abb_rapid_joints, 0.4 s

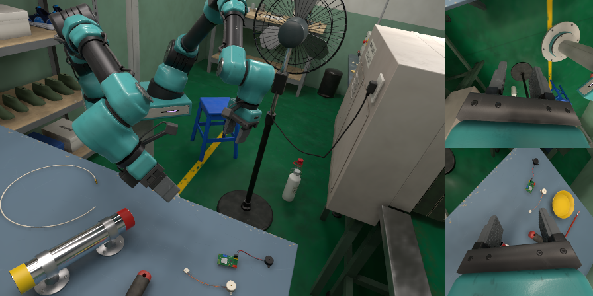R joints -5 59 47 20 55 75, 862 -138 187, 31 60 -74, 92 -1 38, 68. L joints -14 45 80 -11 60 -54, 706 136 189, -3 -17 -99, -96 -27 7, 44. Camera 1316 -299 630, -70 45 -55, 46 88 14
T_ROB_R: MoveAbsJ [-4.9,58.6,47.3,20.2,55.5,75.5], vmax, fine, tool0;
T_ROB_R: g_MoveTo 68.0;
T_ROB_L: MoveAbsJ [-13.6,44.6,79.5,-11.1,60.3,-53.9], vmax, fine, tool0;
T_ROB_L: g_MoveTo 43.6;

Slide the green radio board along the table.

T_ROB_R: MoveAbsJ [-6.3,63.4,44.5,24.7,44.7,88.1], vmax, fine, tool0;
T_ROB_L: MoveAbsJ [-13.0,48.3,75.6,-9.2,61.5,-69.4], vmax, fine, tool0;
